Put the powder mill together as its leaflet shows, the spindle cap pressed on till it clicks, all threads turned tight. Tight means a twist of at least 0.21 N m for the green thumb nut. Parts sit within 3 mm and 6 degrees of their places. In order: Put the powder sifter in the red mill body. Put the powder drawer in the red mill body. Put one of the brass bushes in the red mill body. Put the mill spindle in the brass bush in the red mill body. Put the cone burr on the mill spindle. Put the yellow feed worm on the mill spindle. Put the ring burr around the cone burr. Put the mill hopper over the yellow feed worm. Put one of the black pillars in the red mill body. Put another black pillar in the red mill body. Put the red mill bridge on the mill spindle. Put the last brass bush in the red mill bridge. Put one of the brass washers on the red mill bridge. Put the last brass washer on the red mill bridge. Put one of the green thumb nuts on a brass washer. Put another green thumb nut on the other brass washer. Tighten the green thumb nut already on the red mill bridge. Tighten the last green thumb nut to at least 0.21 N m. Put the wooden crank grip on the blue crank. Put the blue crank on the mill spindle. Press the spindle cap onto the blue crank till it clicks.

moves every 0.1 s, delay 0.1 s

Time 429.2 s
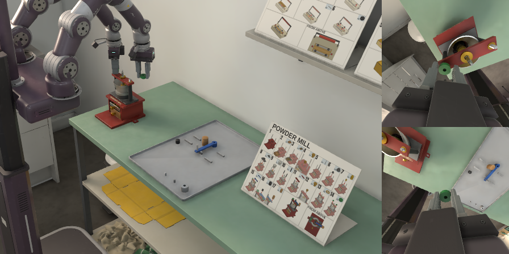C531 R449786819500600500598500478028e415678784 L414807876500600500512500401038e374696854

L499499499500443500500
L499499499500442500500
L499499499501443500500
L499499499501443500500
L499499499500443500500
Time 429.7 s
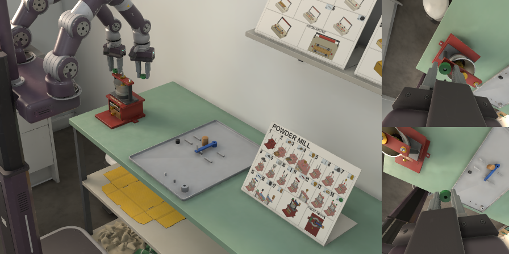C531 R449786819500600500598500478028e415678784 L414807876500600501593500463038e374696854

L499499500500443500500
L499499500500443500500
L499499499500442500500
L499499499500442500500
L500499499501443500500
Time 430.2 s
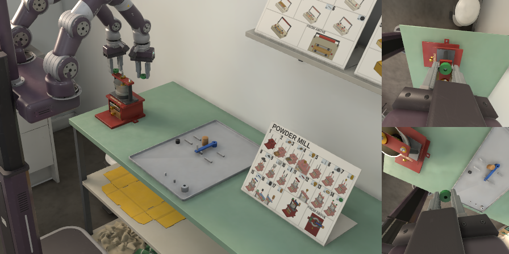C531 R449786819500600500598500478028e415678784 L414807876500600500571501570038e374697854

L500499499501442500500
L499499499501444500500
L499499500500451500500
L499499500500463500462
L499499500500479500500
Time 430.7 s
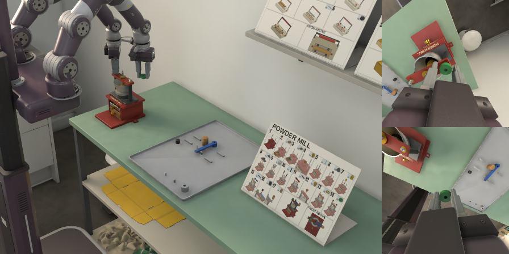C531 R449786819500600500598500478028e415678784 L414807877500600500487500599028e374697854

hold
hold
hold
hold
L499499498500514500500
L499499498500530500500
